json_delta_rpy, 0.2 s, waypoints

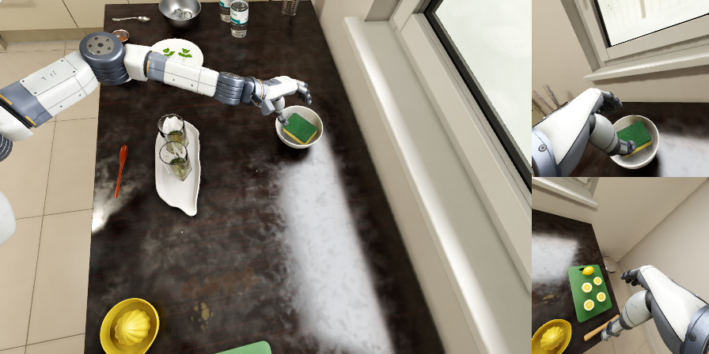R 528 18 373, 0 0 -100, 100 0 0, 96, tips 15 -12 123, 21 106 124, 4 106 125, -13 107 122, -28 104 102. L 433 712 162, 46 25 -85, -16 -92 -36, 70, tips 15 -4 124, 21 -89 125, 4 -89 126, -13 -90 122, -27 -92 108. Camera 584 231 774, -15 39 -91, 82 56 10

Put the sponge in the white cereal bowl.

{"right": {"position": {"x": 0.1, "y": 0.1, "z": 0.0}}, "left": {"position": {"x": -2.2, "y": -10.1, "z": 13.0}, "rotation": {"roll": -0.3, "pitch": 0.0, "yaw": -0.3}, "thumb": {"thumb_x": -0.1, "thumb_y": 0.0, "thumb_z": 0.0}, "index": {"index_x": 0.0, "index_y": 0.7, "index_z": 0.2}, "middle": {"middle_x": 0.0, "middle_y": 0.1, "middle_z": 0.0}, "ring": {"ring_x": 0.0, "ring_y": -0.2, "ring_z": 0.2}, "little": {"little_x": 0.0, "little_y": -0.2, "little_z": -0.1}}}
